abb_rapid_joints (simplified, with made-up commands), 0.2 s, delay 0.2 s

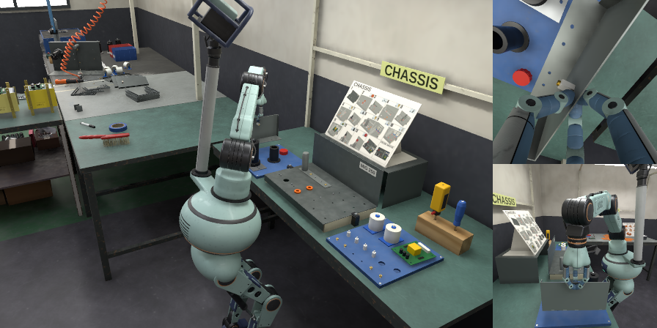R joints -57 48 49 -8 78 -30, 350 549 184, 0 0 -100, 2 100 0, 0, tips 0 -8 145, 4 3 146, -5 3 145. Torso joints 251. Base. Camera -631 -1295 961, 40 80 -45, 90 -44 0
MoveAbsJ [-57.2,48.1,49.5,-7.5,77.7,-30.2], v10, fine, tool0;
g_MoveTo 0.0;
Set_thumb [0.0,-8.0,145.1];
Set_index [4.3,3.1,145.8];
Set_middle [-4.7,3.2,145.4];
Set_torso [250.5];
Set_base [0.0,0.0,0.0];

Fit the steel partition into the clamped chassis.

MoveAbsJ [-55.9,34.4,61.8,-7.4,78.9,-27.5], v300, fine, tool0;
g_MoveTo 58.8;
Set_thumb [0.0,28.6,112.6];
Set_index [-36.2,-20.4,90.8];
Set_middle [35.8,-20.3,91.5];
Set_base [0.0,-0.1,0.0];
